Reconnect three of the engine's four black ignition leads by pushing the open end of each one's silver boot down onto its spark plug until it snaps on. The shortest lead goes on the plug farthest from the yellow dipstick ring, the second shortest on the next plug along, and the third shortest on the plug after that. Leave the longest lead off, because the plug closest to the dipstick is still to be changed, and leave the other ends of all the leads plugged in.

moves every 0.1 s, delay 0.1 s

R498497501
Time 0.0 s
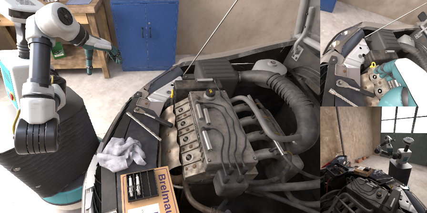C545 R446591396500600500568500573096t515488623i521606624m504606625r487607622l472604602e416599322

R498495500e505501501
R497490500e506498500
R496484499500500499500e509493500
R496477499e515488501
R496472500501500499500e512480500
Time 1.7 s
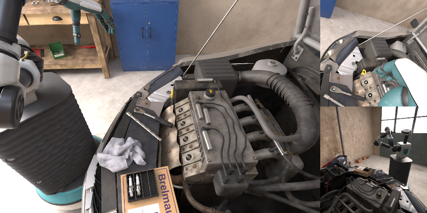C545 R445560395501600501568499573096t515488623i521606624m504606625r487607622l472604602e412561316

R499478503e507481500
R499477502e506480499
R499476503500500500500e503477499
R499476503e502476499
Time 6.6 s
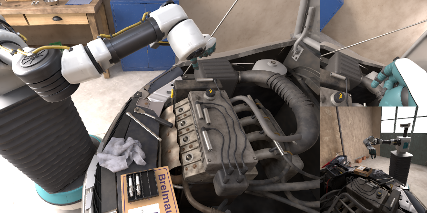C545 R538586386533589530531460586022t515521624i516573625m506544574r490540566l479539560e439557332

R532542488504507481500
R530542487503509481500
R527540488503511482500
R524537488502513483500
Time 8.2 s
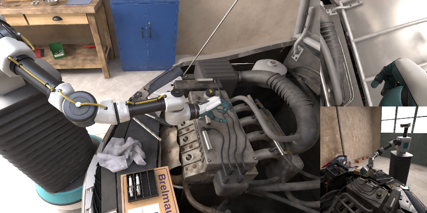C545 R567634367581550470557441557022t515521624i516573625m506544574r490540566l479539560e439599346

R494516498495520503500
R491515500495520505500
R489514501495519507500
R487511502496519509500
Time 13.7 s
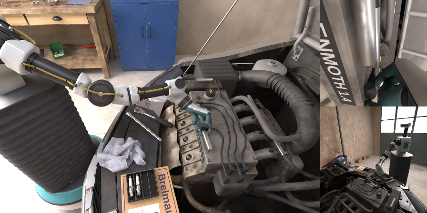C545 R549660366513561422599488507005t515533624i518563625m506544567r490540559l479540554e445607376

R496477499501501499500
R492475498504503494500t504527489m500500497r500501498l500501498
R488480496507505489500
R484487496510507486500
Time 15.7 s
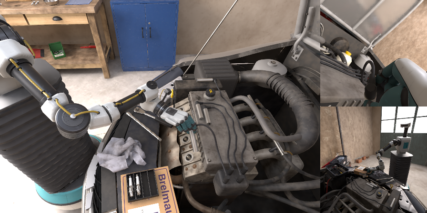C545 R531650361558574467555434448006t516533624i519563625m506545563r490543556l478542551e430606339

R490501496516502487500
R490501496516502487500
R489502495517502487500
R489502494517501487500t508527488
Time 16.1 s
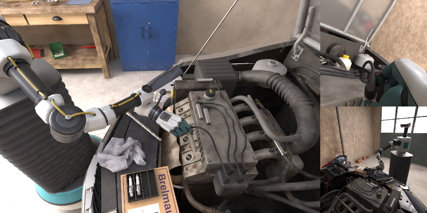C545 R528651360570568481542438434006t516533624i519563625m506545563r490543556l478542551e428603335

R489503494517501488500
R489503494518501488500
R489504493518501489500
R489505492518501489500
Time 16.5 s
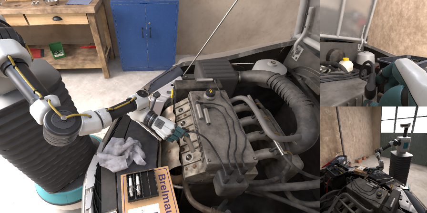C545 R525653358581559495532449420006t516533624i519563625m506545563r490543556l478542551e426601331

R488507491518501489500
R488508491519502490500
R487509490519502491500
R488509490518501491500
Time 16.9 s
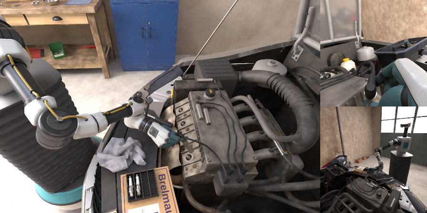C545 R521656355588547506525466409006t516533624i519563625m506545563r490543556l478542551e424600328

R488510489517501492500
R488511490516501493500
R490511490514502495500
R492511492511502496500t509527488
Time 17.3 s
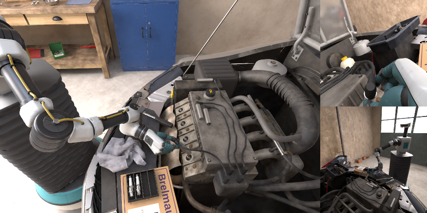C545 R517660351593535515521484404006t517533624i519563625m506545563r490543556l478542551e421601326

R495511493509501497500
hold
R498502498
hold
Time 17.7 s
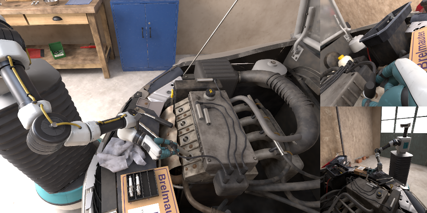C545 R516663349594530517520493402006t520533624i519563625m506545563r490543556l478542551e419603326

hold
R499498501
Rt504527488
R498499501
R497501500
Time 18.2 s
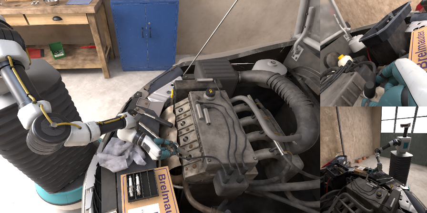C545 R516663349594530517520492402006t519533624i519563625m506545563r490543556l478542551e419603326

R497503500
R498504500
R499504500
R500503500
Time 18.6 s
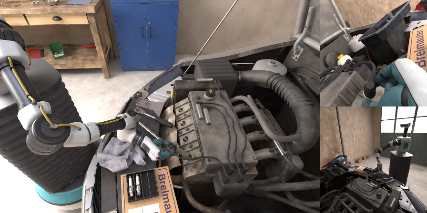C545 R515665349594530517520492402006t519533624i519563625m506545563r490543556l478542551e418605327

R501502500
R501501501
R501502501
R501502501
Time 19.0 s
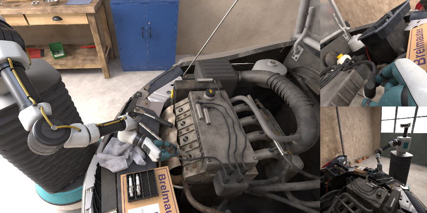C545 R516667349594530517520492402006t519533624i519563625m506545563r490543556l478542551e418607328

R502502501
R503501501499501502500
R504500502499502503500
R504500503498502504500
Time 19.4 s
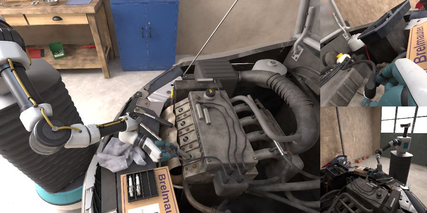C545 R517668349594531516519492402006t519533624i519563625m506545563r490543556l478542551e418608329

R504500503498502504500
R505501503498501504500
R505501503498501504500
R504502503498501504500
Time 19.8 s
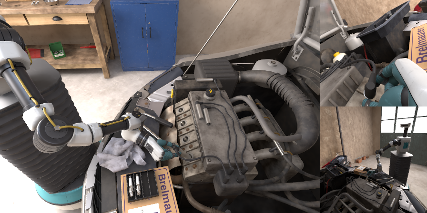C545 R519669350592536513518490402006t519533624i519563625m506545563r490543556l478542551e419609331

R504501502499501504500
R503502501
R503503500500501502500
R503504501
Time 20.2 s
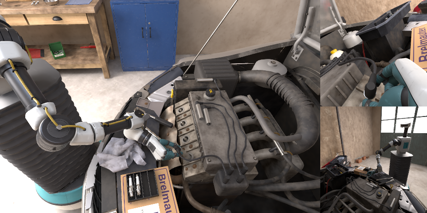C545 R521670350591540512517490402006t519533624i519563625m506545563r490543556l478542551e419610332

R504503501500500502500
R504503501500500502500
R503502500
R501502500
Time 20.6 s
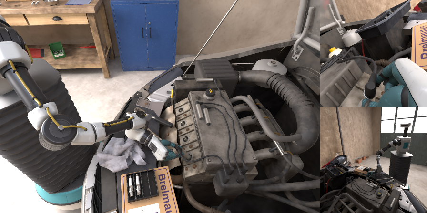C545 R522672351590542511517490402006t520533624i519563625m506545563r490543556l478542551e420612334

hold
hold
hold
Rt503531486i503469485
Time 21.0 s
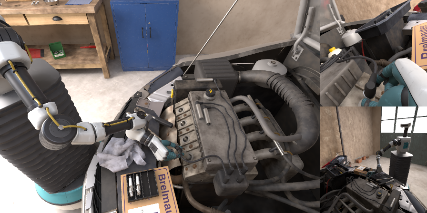C545 R522672351590542511517489402006t520533624i519563625m506545563r490543556l478542551e420612334

Rt504536482i504464481
Rt504537481
R502502501t501538480i507463480
R502504501
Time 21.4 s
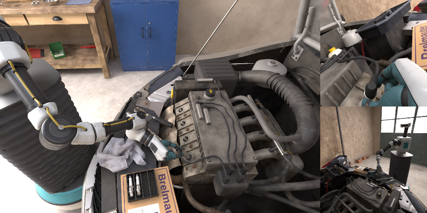C545 R522672350590542511517489402005t519534624i516563625m506545563r490543556l478542551e420612334

R503505501
R503506501
R504507501
R505508501
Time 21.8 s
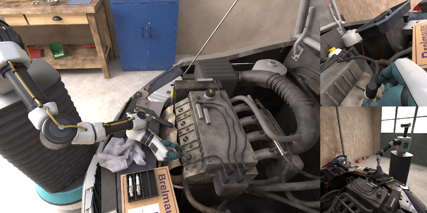C545 R522673351590541511517489402005t518534624i516563625m506545563r490543556l478542551e419613335

R506509501
R506510501
R506511501
R507511501500500502500
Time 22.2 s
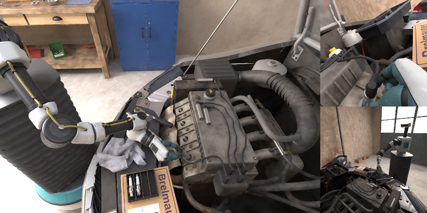C545 R523674351591541511517489402005t519534623i516563625m506545563r490543556l478542551e419615336

R507511501
R507512501
R507512501
hold
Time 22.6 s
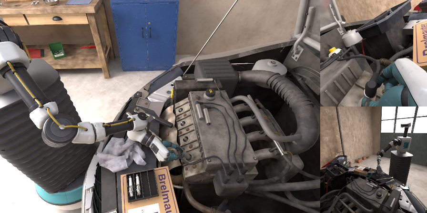C545 R523675351591541511517488402005t521534623i516563625m506545563r490543556l478542551e419616338

hold
hold
hold
R503505501
R501502500
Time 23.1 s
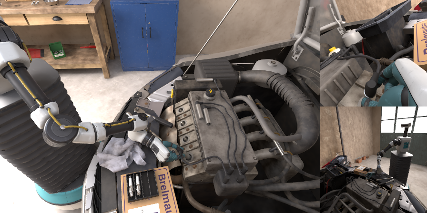C545 R524675351590541511517489402005t521534623i516563625m506545563r490543556l478542551e419616338

R500498500
R498495500
hold
hold
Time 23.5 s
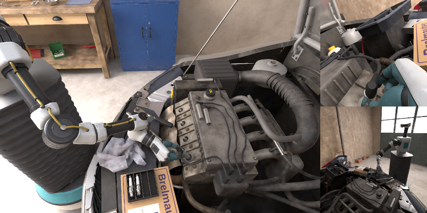C545 R524675351590542511517489402005t519534624i515563625m506545562r490543556l478542551e420614336

hold
R498496500
R497495500
hold
hold
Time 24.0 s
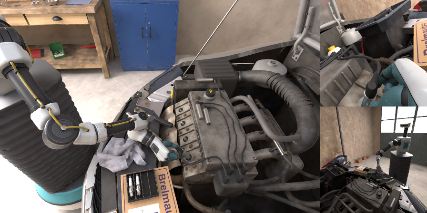C545 R524674351590543511517490402005t519534624i515563625m506545562r490543556l478542551e420614335

R497497500
R498498500t500527488i505471488m500500502r500499502l500499501
Rt498506497i502491497m500499506r500499503l501498505
R499499499t496490500i500506500m500497508r500498508l501498508
R499499499t496488501i499508500m500499508r500498507
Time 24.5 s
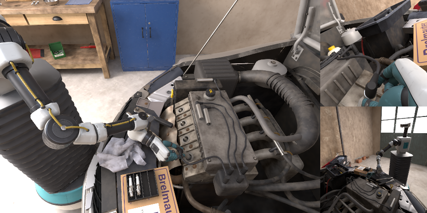C545 R523674351590542511517490402006t519532624i516564625m506544566r490542559l478540554e419614336

R497499499t496488501i499509501l500499504
R490497499t498494501m500501503r500499503
R483494499t500499500i500501500m500500502
R476492499499500500500t500502500
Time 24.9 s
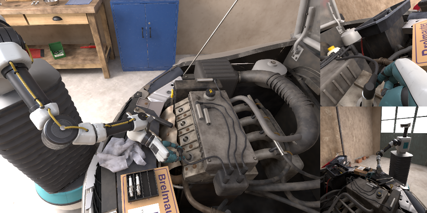C545 R521674350590543511517489402023t515520625i515573626m506544573r490540566l478539559e419612333

R473490502497499501500
R472489511492498505500
R475487522487497508500
R481487530484497511500
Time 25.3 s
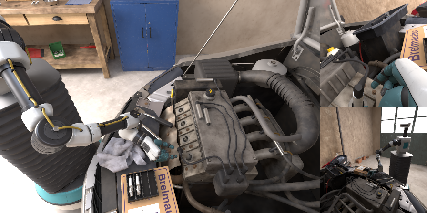C545 R511671352588547510519484403020t515522624i515572625m506543574r490540566l478539559e417608328

R488488531483497511500
R495488529483496512500
R500488527483496512500
R506487526484496512500
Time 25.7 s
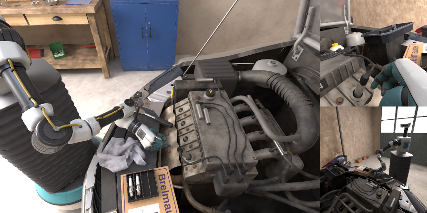C545 R507667363579561502528467410020t515522624i515572625m506543574r490540566l478539559e418610331

R510486526484496512500
R514485525483495513500
R517484524483494513500
R521483523484494513500
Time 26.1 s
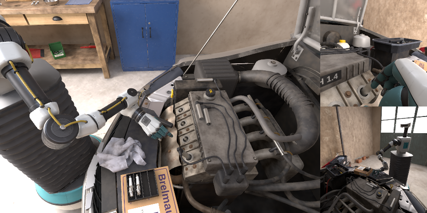C545 R511663372568573491539454420020t515522624i515572625m506543574r490540566l478539559e422614338

R524482522484494513500
R527481522484494513500
R529480521484494513500
R531478520485494513500
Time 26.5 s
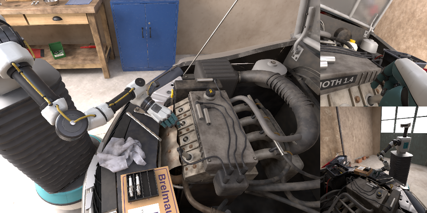C545 R520657380555581480554447434020t515522624i515572625m506543574r490540566l478539559e427617348

R532476519486493513500
R532475518486493514500
R531474518486492514500
R530474517486492514500
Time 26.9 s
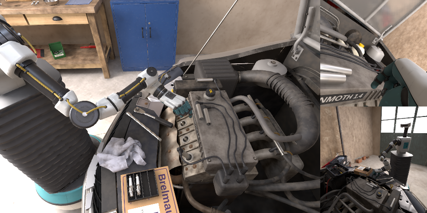C545 R533649387542585468569448450020t515522624i515572625m506543574r490540566l478539559e435616361

R530473517486491514500
R528473516487491514500
R526472516487491514500
R523473516488490514500
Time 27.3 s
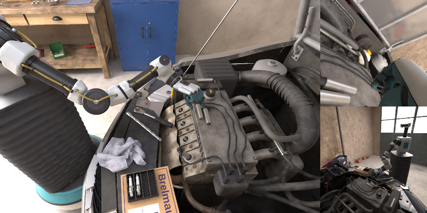C545 R544640392529586457583455467020t515522624i515572625m506543574r490540566l478539559e443610376

R520474516488490513500
R517475516489490513500
R514477515490490512500
R511481513491491511500
